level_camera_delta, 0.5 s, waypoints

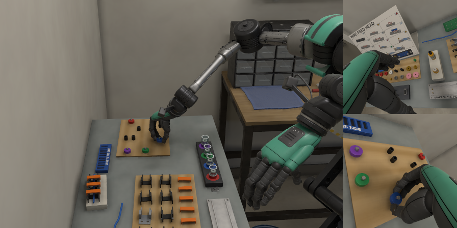R -44 798 1328, -1 100 0, -76 -1 65, 17, tips 15 29 124, 24 63 126, 6 61 125, -10 40 63, -21 39 57. L 194 506 655, 0 100 0, 90 0 44, 96, tips 15 12 123, 21 -106 124, 4 -106 125, -13 -107 122, -28 -104 102. Base. Camera 827, 0 47 89, 100 0 0

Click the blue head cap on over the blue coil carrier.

R549438455500500500485t502515496i498491497m500494498r500500495l500500496 L500500500 B500500500
